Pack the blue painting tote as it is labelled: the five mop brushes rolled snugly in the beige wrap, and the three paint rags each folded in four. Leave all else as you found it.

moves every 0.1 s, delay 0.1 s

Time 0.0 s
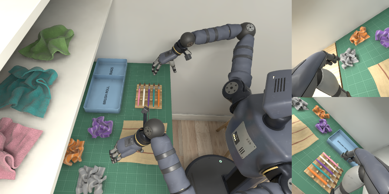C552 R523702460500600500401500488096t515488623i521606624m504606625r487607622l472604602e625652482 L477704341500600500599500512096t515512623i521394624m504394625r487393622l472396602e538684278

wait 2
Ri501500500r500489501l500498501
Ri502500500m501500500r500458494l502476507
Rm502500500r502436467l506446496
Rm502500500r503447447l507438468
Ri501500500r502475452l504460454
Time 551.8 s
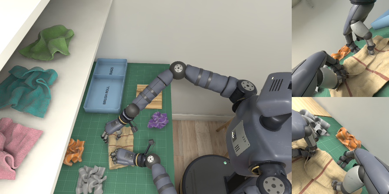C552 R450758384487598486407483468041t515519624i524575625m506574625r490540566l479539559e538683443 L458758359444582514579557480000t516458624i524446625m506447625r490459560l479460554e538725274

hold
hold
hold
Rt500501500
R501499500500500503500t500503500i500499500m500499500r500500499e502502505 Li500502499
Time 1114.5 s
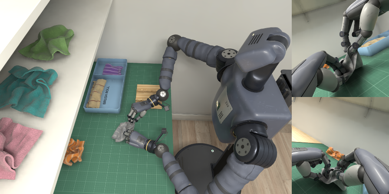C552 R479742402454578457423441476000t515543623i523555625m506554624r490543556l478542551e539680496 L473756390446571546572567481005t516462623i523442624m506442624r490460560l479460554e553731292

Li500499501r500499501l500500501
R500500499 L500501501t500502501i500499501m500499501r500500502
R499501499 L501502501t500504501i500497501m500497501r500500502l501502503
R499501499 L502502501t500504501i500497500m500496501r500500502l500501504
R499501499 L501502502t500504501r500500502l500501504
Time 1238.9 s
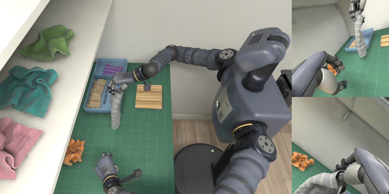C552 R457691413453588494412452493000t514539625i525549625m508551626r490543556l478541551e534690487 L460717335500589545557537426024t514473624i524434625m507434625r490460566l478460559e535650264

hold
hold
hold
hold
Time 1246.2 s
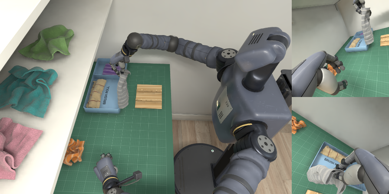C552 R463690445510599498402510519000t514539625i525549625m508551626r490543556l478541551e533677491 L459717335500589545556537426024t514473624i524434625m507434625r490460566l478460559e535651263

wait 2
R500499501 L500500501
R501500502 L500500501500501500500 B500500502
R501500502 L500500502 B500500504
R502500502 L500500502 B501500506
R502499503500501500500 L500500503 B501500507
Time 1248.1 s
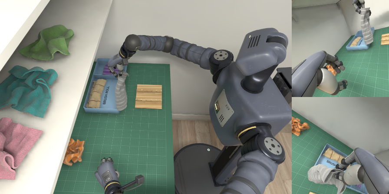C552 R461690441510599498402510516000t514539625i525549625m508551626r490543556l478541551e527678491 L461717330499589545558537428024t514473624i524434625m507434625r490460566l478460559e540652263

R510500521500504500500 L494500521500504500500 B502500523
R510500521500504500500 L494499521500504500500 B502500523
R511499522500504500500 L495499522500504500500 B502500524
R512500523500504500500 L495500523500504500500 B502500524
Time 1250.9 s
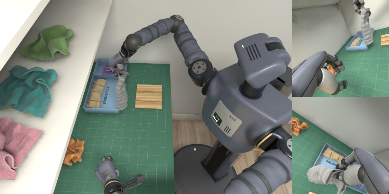C552 R461690442510599498402510517000t514539625i525549625m508551626r490543556l478541551e536651497 L461717331499589546558538427024t514473624i524434625m507434625r490460566l478460559e546660277

R504499509500502500500 L498500509 B501500505
R503500507 L498500507500501500500 B500500504
R503500505500501500500 L499500505500501500500
R503499504 L499500504
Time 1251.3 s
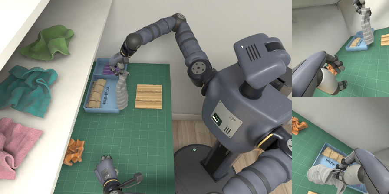C552 R462690443510599498402510517000t514539625i525549625m508551626r490543556l478541551e539649497 L460717333500589546557537427024t514473624i524434625m507434625r490460566l478460559e545661279

R502499503500501500500 L499499503
R501500502 L499500502500501500500
hold
L500500500
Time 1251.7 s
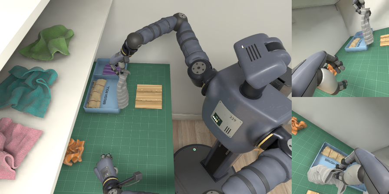C552 R463690445510599498402510518000t514539625i525549625m508551626r490543556l478541551e540648497 L460717334500589546556537426024t514473624i524434625m507434625r490460566l478460559e544661280

hold
hold
hold
hold
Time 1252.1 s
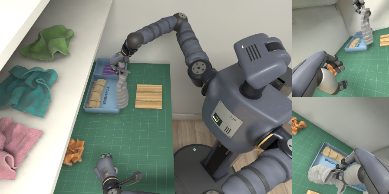C552 R463690445510599498402510518000t514539625i525549625m508551626r490543556l478541551e540648497 L460717334500589546556538426024t514473624i524434625m507434625r490460566l478460559e544661281

hold
hold
hold
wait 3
R498499509501501503500
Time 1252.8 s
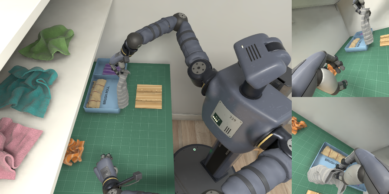C552 R463690445510599498402510518000t514539625i525549625m508551626r490543556l478541551e540648497 L460717334500589546556538426024t514473624i524434625m507434625r490460566l478460559e544661281

R495498517501501505500
R494498521501501506500
R493498521501501507500
R493498521502502507500
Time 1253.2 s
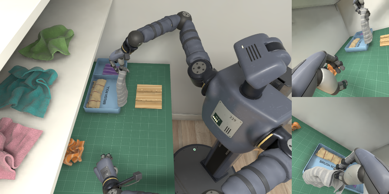C552 R460689452503600499402503520000t514539625i525549625m508551626r490543556l478541551e545646498 L460717334500589546556538426024t514473624i524434625m507434625r490460566l478460559e544661281

R493498520502502507500
R494498520502501507500
R494498520502501506500
R494498520501501506500
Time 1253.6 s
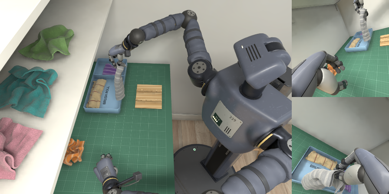C552 R457689461493600502403492522000t514539625i525549625m508551626r490543556l478541551e552645499 L460717334500589546556538426024t514473624i524434625m507434625r490460566l478460559e544661281

R494498521501502507500
R493498521502502507500
R493498520502501506500
R492499519502501506500
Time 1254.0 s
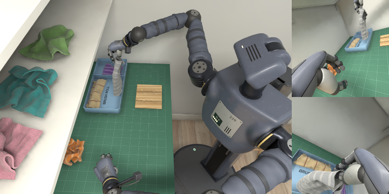C552 R453688470483599504404483524000t514539625i525549625m508551626r490543556l478541551e557644499 L460717334500589546556538426024t514473624i524434625m507434625r490460566l478460559e544661281

R492499520501502507500
R491499520501502506500e503506501
R490499520502501504500
R488499520502501504500
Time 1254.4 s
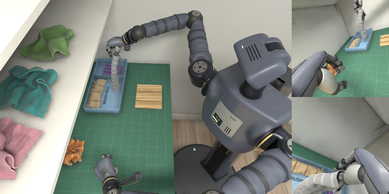C552 R449687479475597507407474525000t514539625i525549625m508551626r490543556l478541551e560646499 L460717334500589546556538426024t514473624i524434625m507434625r490460566l478460559e544661281

R487500520501501504500
R487500520501501504500
R487500520501502504500
R487499519501502504500
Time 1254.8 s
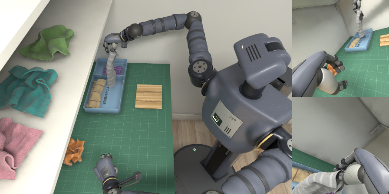C552 R443687488470595509409469526000t514539625i525549625m508551626r490543556l478541551e559647499 L460717334500589546556538426024t514473624i524434625m507434625r490460566l478460559e544661281

R487500519501501504500
R487500519502501504500
R487499520502502504500
R487499520501502504500
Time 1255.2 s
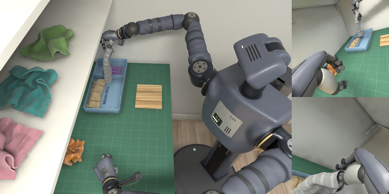C552 R437687496465593511411463527000t514539625i525549625m508551626r490543556l478541551e556648500 L460717334500589546556538426024t514473624i524434625m507434625r490460566l478460559e544661280

R487500519501501504500
R487500519501501504500
R487499520501501504500
R486499519502502504500
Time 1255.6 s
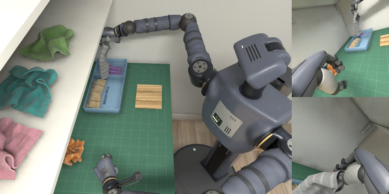C552 R431687505460591513414458528000t514539625i525549625m508551626r490543556l478541551e553650500 L460717334500589546556538426024t514473624i524434625m507434625r490460566l478460559e544661280

R485500518502502504500
R483500516501501504500
R483500515501501504500
R484500513501502503500
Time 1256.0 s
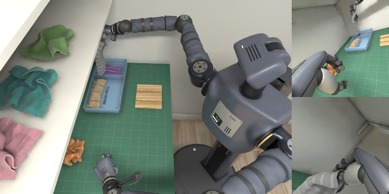C552 R424687513455588516417452529000t514539625i525549625m508551626r490543556l478541551e547652499 L460717334500589546556538426024t514473624i524434625m507434625r490460566l478460559e544661280

R484500512501502502500
R484500510502501502500
R483500509502501502500
R483500509501501502500
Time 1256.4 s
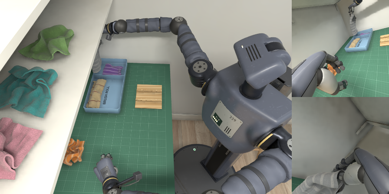C552 R417687518453586518419449530000t514539625i525549625m508551626r490543556l478541551e541654498 L460717334500589546556538426024t514473624i524434625m507434625r490460566l478460559e544661280

R482500508501501502500
R482500507501501502500
R482500507501502502500
R482501507501502502500
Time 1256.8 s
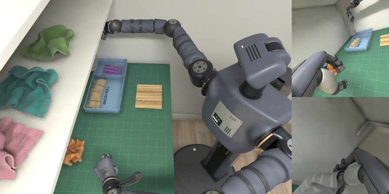C552 R409688522451585520421447531000t514539625i525549625m508551626r490543556l478541551e533656496 L460717334500589546556538426024t514473624i524434625m507434625r490460566l478460559e544661280

R482500507501501502500
R482500507501501502500
R483500507501501502500
R483500507502501502500
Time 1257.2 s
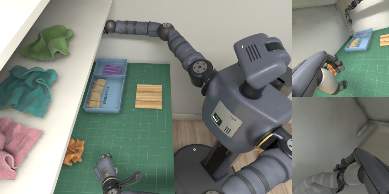C552 R401688525449583522423445531000t514539625i525549625m508551626r490543556l478541551e524660493 L460717334500589546556538426024t514473624i524434625m507434625r490460566l478460559e544661280

R483500507502502502500
R489500504
hold
hold
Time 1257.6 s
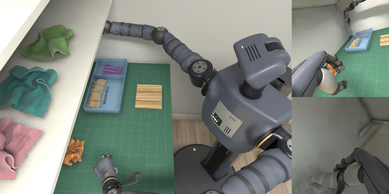C552 R395688527448582524424443532000t514539625i525549625m508551626r490543556l478541551e517663489 L459717334500589546556537426024t514473624i524434625m507434625r490460566l478460559e544661280

hold
hold
hold
R500499500
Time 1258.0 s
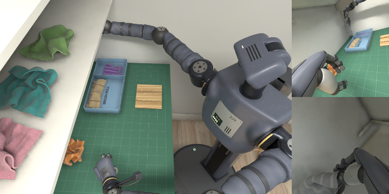C552 R396688527448582524425443532000t514539625i525549625m508551626r490543556l478541551e517663489 L460717334500589546556538426024t514473624i524434625m507434625r490460566l478460559e544661281

R500499501
hold
hold
hold
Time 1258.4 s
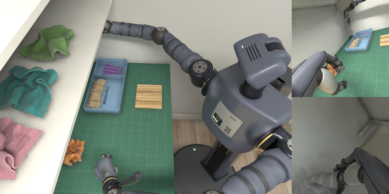C552 R395688527448582524425443532000t514539625i525549625m508551626r490543556l478541551e517663489 L460717334500589546556538426024t514473624i524434625m507434625r490460566l478460559e544661281

hold
hold
hold
hold
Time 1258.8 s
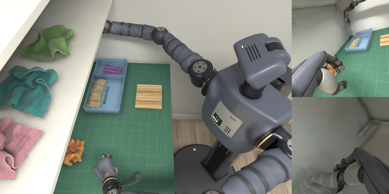C552 R395688527448582524425443532000t514539625i525549625m508551626r490543556l478541551e517663489 L460717334500589546556538426024t514473624i524434625m507434625r490460566l478460559e544661281

hold
hold
hold
hold
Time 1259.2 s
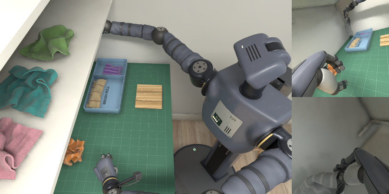C552 R395688527448582524425443532000t514539625i525549625m508551626r490543556l478541551e517663489 L460717334500589546556537426024t514473624i524434625m507434625r490460566l478460559e544661281

hold
hold
R501505499
R502510499499500499500
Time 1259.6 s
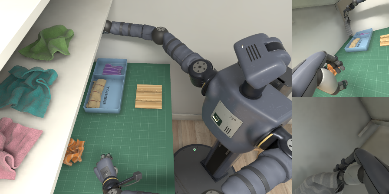C552 R395688527448582524425442532000t514539625i525549625m508551626r490543556l478541551e517663489 L460717334500589546556538426024t514473624i524434625m507434625r490460566l478460559e544661281

R502512499
R502513500
R502513499500499499500
R502512499
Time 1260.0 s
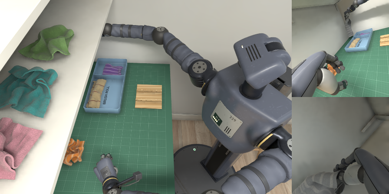C552 R396694527449583523424444532000t514539625i525549625m508551626r490543556l478541551e517663490 L460717334500589546556538426024t514473624i524434625m507434625r490460566l478460559e544661281

R502512499500500499500
R504512499499500498500
R506510499498500497500
R509508499498500496500
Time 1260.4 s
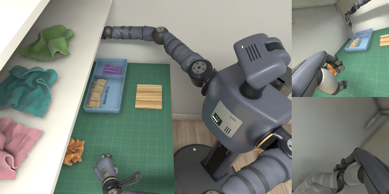C552 R397699527451584522422446532000t514539625i525549625m508551626r490543556l478541551e517663490 L459717334500589546556537426024t514473624i524434625m507434625r490460566l478460559e544661281

R511506499499499495500
R512504500499499495500
R512503500498499495500
R512503499497499495500
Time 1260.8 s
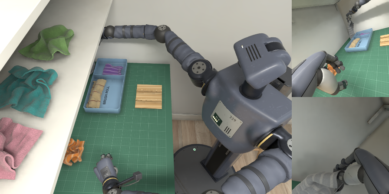C552 R402702527456588520419452533000t514539625i525549625m508551626r490543556l478541551e520662491 L460717334500589546556538426024t514473624i524434625m507434625r490460566l478460559e544661281

R512503499498499495500
R512503500498499495500
R512503500498498495500
R513503500498499495500
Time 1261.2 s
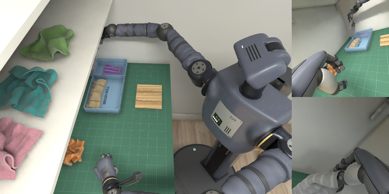C552 R407704526463591516415459533000t514539625i525549625m508551626r490543556l478541551e523660493 L460717334500589546556538426024t514473624i524434625m507434625r490460566l478460559e544661281

R513504499498499495500
R512504499498499495500
R512503500498499495500e506500503
R511503499498499495500e505502503
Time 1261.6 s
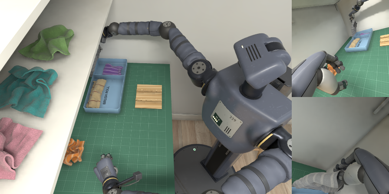C552 R413706526469594513411467532000t514539625i525549625m508551626r490543556l478541551e526658494 L460717334500589546556538426024t514473624i524434625m507434625r490460566l478460559e544661281

R511504499498499495500
R512505499499499495500
R512505500499499495500
R511505500499499495500
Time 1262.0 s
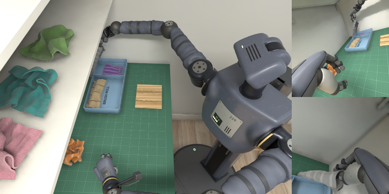C552 R418708526476597511409474532000t514539625i525549625m508551626r490543556l478541551e529658495 L460717334500589546556537426024t514473624i524434625m507434625r490460566l478460559e544661281

R511505500499499495500
R511505499499499495500
R511505499498499495500
R511506499498499495500
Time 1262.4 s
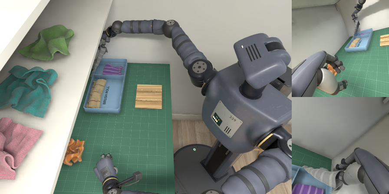C552 R423710526483598509407481531000t514539625i525549625m508551626r490543556l478541551e531657496 L460717334500589546556537426024t514473624i524434625m507434625r490460566l478460559e544661281

R512506500499499495500
R512505500499499495500
R511505500499499495500
R510505499499499495500
